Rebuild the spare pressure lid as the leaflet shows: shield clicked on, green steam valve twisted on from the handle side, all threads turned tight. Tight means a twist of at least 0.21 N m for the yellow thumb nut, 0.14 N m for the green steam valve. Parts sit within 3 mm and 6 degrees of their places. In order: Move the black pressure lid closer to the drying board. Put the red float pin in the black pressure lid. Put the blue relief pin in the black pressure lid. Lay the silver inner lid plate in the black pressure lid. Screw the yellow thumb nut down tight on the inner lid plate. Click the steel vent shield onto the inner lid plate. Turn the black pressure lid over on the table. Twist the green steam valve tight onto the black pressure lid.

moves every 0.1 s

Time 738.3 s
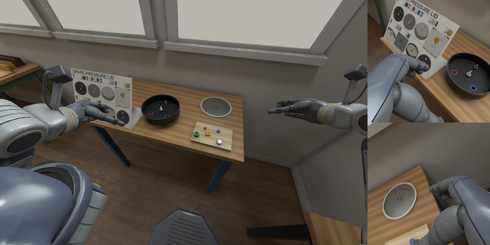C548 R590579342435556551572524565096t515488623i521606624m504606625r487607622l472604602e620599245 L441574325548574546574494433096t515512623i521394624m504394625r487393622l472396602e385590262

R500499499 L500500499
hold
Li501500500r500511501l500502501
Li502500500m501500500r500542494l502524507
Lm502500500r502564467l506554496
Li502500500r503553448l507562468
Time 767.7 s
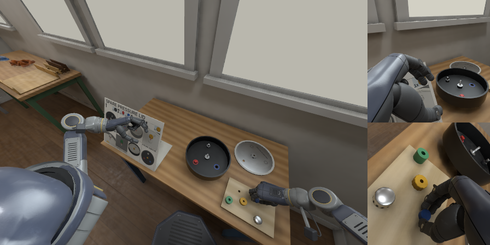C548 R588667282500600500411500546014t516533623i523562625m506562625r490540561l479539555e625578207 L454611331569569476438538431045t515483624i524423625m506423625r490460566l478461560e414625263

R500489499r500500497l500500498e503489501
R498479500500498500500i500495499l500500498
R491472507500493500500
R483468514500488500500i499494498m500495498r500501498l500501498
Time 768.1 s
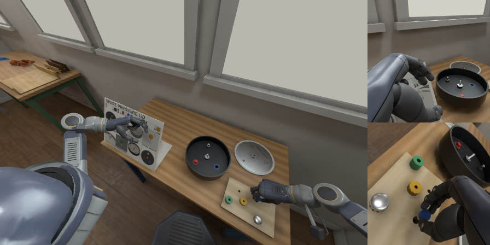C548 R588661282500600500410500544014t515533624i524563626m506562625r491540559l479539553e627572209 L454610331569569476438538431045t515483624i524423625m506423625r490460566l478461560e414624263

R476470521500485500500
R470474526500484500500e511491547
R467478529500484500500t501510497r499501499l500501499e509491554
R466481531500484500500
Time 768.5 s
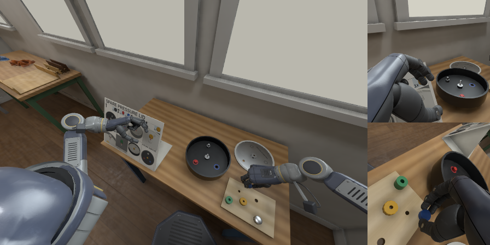C548 R576649293500600500402500522014t515533624i523562625m506562625r491540557l479540552e631568229 L454611331568569476438538431045t515483624i524423625m506423625r490460566l478461560e414625263

R465484531500484500500
R465487531500484500500r500502499l500501500e493502560
R464493532500484500500e487505561
R464500532501484501500e481508559
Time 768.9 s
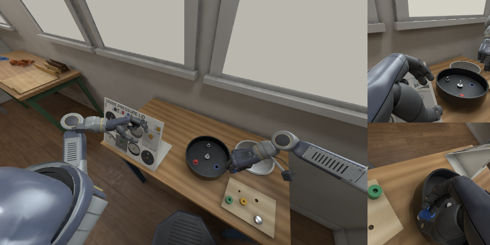C548 R561642307501600499400501497014t515533624i523562625m506562625r490542556l478541551e628569255 L454610331569569476438538431045t515483624i524423625m506423625r490460566l478461560e414624263

R467511529501484501500e477512553
R472521524500485500500
R483526514500489500500
R494524504501493500500
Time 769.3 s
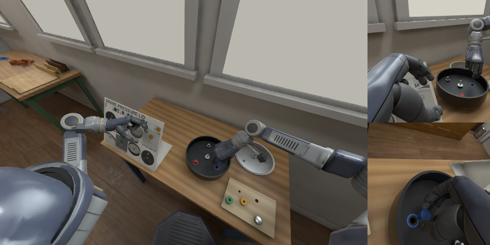C549 R547650319500600499404500472014t515533624i523562625m506562625r490543556l478542551e618576274 L454610331569569476438538431045t515483624i524423625m506423625r490460566l478461560e415624262

R500514499
hold
hold
hold
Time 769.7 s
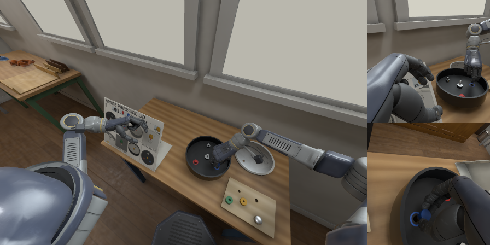C548 R547654319500600500405500470014t515533624i523562625m506562625r490543556l478542551e617578275 L454610331569569476438538431045t515483624i524423625m506423625r490460566l478461560e414624262

R499501500
R499503500
R500505499
R500505499
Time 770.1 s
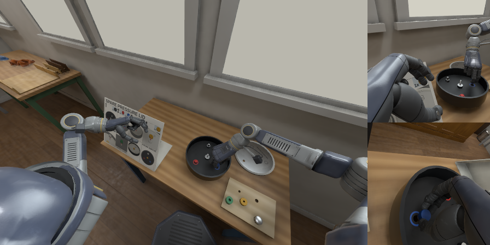C549 R546655319500600500405500470014t515533624i523562625m506562625r490543556l478542551e616579275 L454610331569569476438538431045t515483624i524423625m506423625r490460566l478461560e414624262

R500504499
R500503499
R500504499e499500501
R500507499e498501502
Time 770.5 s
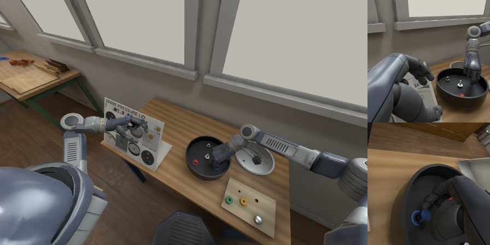C549 R546657319500600500405500470014t515533624i523562625m506562625r490543556l478542551e616580275 L454610331569569476438538431045t515483624i524423625m506423625r490460566l478461560e414624262

R500509499e498504501
R500512498e497507501
R500510498
hold
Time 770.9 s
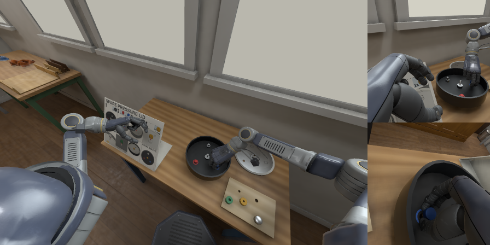C548 R546661319500600500405500470007t516537623i523559624m506560624r490543556l478542551e615582276 L454611331569569476438538431045t515483624i524423625m506423625r490460566l478461560e414625262

Rt500505499
Rt499504499
R501499499t499501500i500499500m500499500
Rm500498500
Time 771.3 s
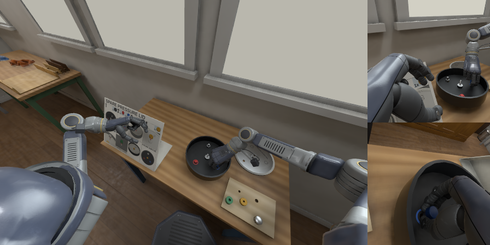C548 R546661319500600500405500470007t515538623i523559624m506560624r490543556l478542551e615582275 L454610331569569476438538431045t515483624i524423625m506423625r490460566l478461560e414625262

Rt500501500m500499500
R500500499500501500500t500501500i500500499m500500499
R500500499500503500500t500499500i500502500m500501500
R500499499500503500500t500498500i500503500m500503500
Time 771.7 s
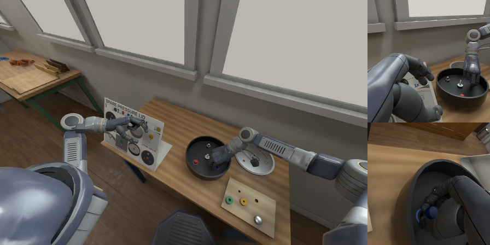C549 R546661319500600500404500472008t515537623i523559624m506561624r490543556l478542551e615582275 L454611331569569476438538431045t515483624i524423625m506423625r490460566l478461560e414625262

R500499499500503500500t500496500i500504501m500504500
R500500499501503500500t500490500i500509500m500509500r500499502l500499501
R501494499501503500500t500484501i500513501m500512501r500497503l500500503
R501482499500504500500t500486501i501512501m500511501r500498506l500499503
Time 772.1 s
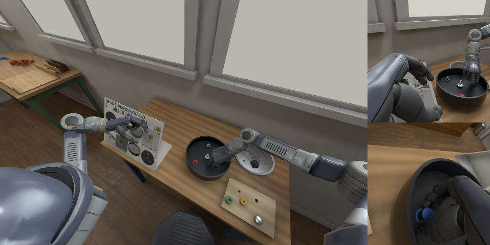C549 R546660319500600500403500476026t515528623i523568625m506569624r490541558l478541552e616582274 L454611331569569476438538431045t515483624i524423625m506423625r490460566l478461560e414625262

R506470501500507500500t500490501r500499504l501498506e510482493
R513463503500512501500r500500503e514476487
R524465506500515501500i500501500r500500502l500500503
R534472510500516500500t500499500i500501500r500500502l500500502
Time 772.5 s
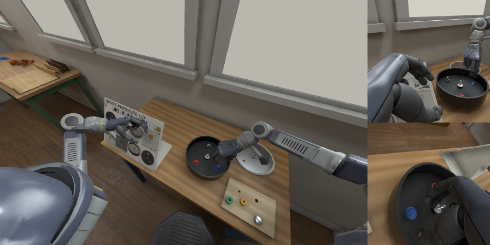C549 R552646321500600500400500493042t515518624i524575626m506576625r490540562l478539558e622573268 L454611331569569476438538431045t515483624i524423625m506423625r490460566l478461560e415625262

R541482512500517500500t500499500r500500502
R545491514500517500500r500500502e509493481
R547499514500517500500r500500502l501500501e507496483
R546504514500517500500r500500502e505502485
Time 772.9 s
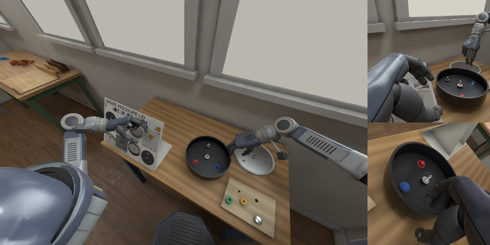C548 R569641327500600500401500516043t515518624i524576626m506576625r490540564l478539559e627570258 L454611331569569476438538431045t515483624i524423625m506423625r490460566l478461560e414625262

R545508514500516500500e503506488
R545512514500516500500e501508493
R543516513500517500500
R542519513500517499500
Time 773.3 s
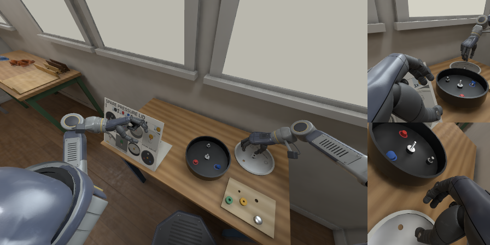C548 R591647335499600500410499543044t515518624i524576626m506576625r490540566l479539560e628573254 L454611331569569476438538431045t515483624i524423625m506423625r490460566l478461560e414625262

R539523512500516499500
R535528511500516499500e496515503
R526530508501514499500e495516504
R513527503501510500500e495516502
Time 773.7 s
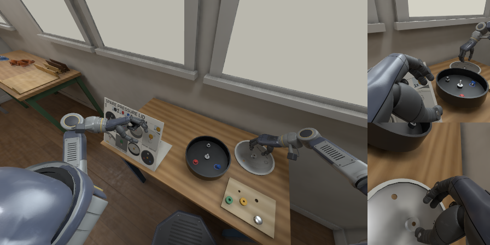C548 R606657340500600500421500562044t515518624i524576626m506576625r490540566l479539560e626580254 L454610331569569476438538431045t515483624i524423625m506423625r490460566l478461560e414624262

R504519500500505500500
R501508499500502499500
hold
R499499499
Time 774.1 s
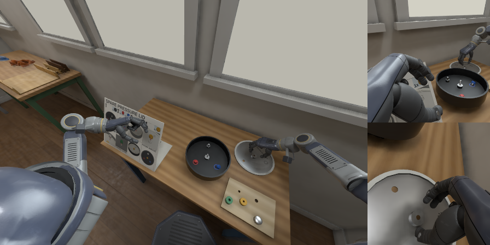C548 R608664340500600500426500567044t515518624i524576626m506576625r490540566l479539560e625584254 L454611331569569476438538431045t515483624i524423625m506423625r490460566l478461560e414625262

hold
hold
hold
Re497511497
R499499500e494520495
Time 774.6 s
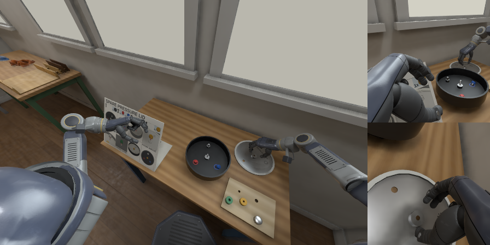C549 R608664340500600500426500567044t515518624i524576626m506576625r490540566l479539560e625585253 L454611331569569476438538431045t515483624i524423625m506423625r490460566l478461560e414625262

Re493522495
Re492522496
Re490523497
Re488523498
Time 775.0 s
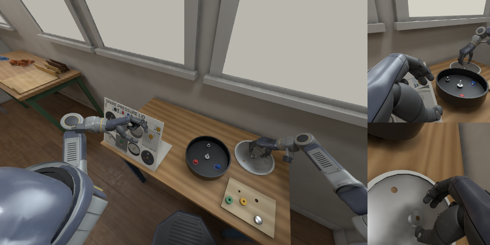C548 R608664341500600500426500567044t515518624i524576626m506576625r490540566l479539560e621595251 L454610331569569476438538431045t515483624i524423625m506423625r490460566l478461560e414624262

Re487522499
Re486521501
R500499499e486520502
Re485519503
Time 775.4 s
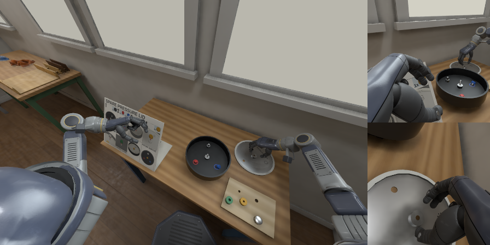C548 R608664340500600500426500567044t515518624i524576626m506576625r490540566l479539560e615605251 L454610331569569476438538431045t515483624i524423625m506423625r490460566l478461560e414624262

Re484518504
Re483517506
Re483516507
Re483514507
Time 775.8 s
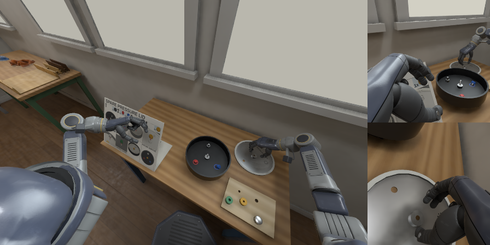C548 R608664341500600500426500567044t515518624i524576626m506576625r490540566l479539560e608613252 L454610331569569476438538431045t515483624i524423625m506423625r490460566l478461560e414624262

Re483513508
Re483511509
R499499499t500503500i500497500m500498500e483510509
R496489498500505500500i500498500m500499500e486510501
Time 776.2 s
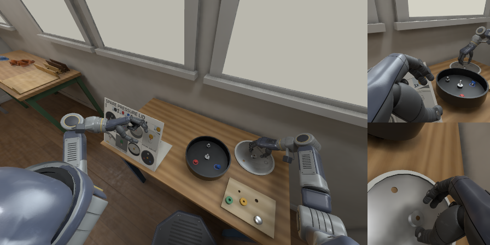C548 R608664340500600500426500567043t515518624i524576626m506576625r490540566l479539560e600618255 L454610331569569476438538431045t515483624i524423625m506423625r490460566l478461560e414624262

R492476496500513500500t500502500i500498500m500499500
R485472493500517500500t500502500i500498500m500499500
R478475491500517500500t500506499i500496499m500497499r500500498l500500499
R473480490500517500500t500501500i500499500m500499500r499500500l500499500
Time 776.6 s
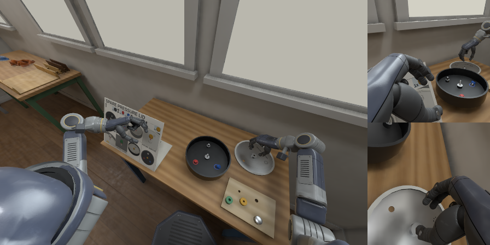C548 R600652338500600500446500584035t515523624i524572625m506573625r490540565l479539559e594624250 L454610331569569476438538431045t515483624i524423625m506423625r490460566l478461560e414625262

R470484490500517500500t500505500i500497500m500498500r500500499l500500499
R469488489500517500500t500498501i500501501m500500501r500500501l500500501
R469491488500517500500
R468493488500517500500i500501500
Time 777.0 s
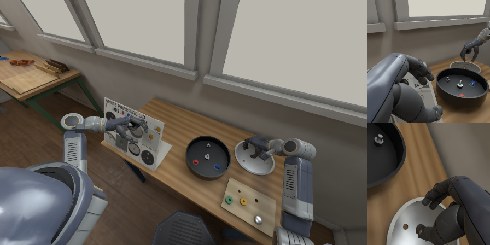C548 R587647333500600500470500595035t515522625i524572626m506573625r490540566l479539560e583631243 L454610331569569476438538431045t515483624i524423625m506423625r490460566l478461560e414624262

R467495488500517500500t500499500
R467496488500517501500
R468497487500517501500
R468499487500517500500
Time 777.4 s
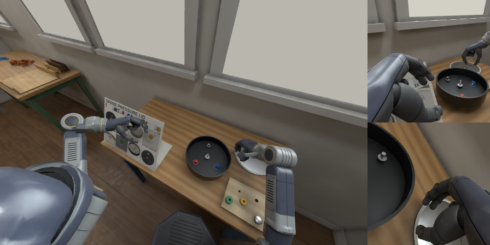C548 R572646327500600501496499600036t515522625i524572626m506573626r490540566l479539560e570635237 L454610331569569476438538431045t515483624i524423625m506423625r490460566l478461560e414624263

R468500488499517500500
R468501488499517500500
R468502487500518500500
R468504487500518500500
